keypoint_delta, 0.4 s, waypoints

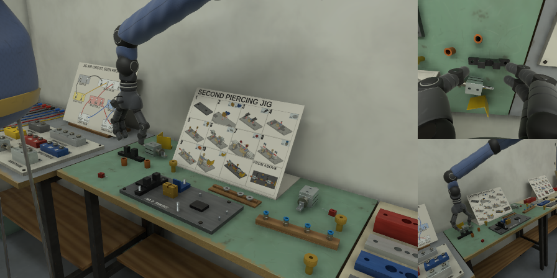R -279 435 1219, 0 100 0, -82 0 57, 76, tips 0 -50 176, 15 48 178, -15 48 178. Base. Camera 521, 1 34 94, 100 -2 0

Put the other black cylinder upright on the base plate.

R498518498496501503503501498t500503500i500498500m500499500 B500500500
